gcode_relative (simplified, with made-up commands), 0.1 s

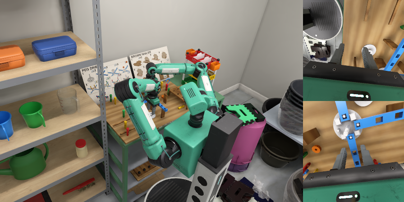R 588 -185 137, 1 0 -100, 23 97 0, 36. L 402 -12 162, 1 -2 -100, 98 -19 2, 46. Base. Camera -418 921 1166, 53 -60 -60, -71 -70 7

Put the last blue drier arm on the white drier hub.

T1 G91 G1 X13.0 Y-0.1 Z2.8 A0.0 B0.1 C-6.1 S35.9
